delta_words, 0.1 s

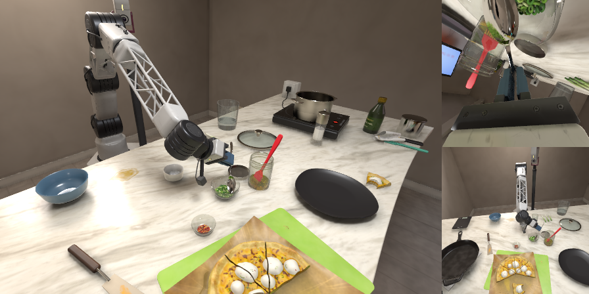R 40 415 652, 74 57 36, -67 57 47, 9. Camera 508, 1 49 87, 100 -3 0

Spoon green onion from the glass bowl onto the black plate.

R right 7 down 10 away 3 tipnear 6 cw 11 tipright 2 close 9
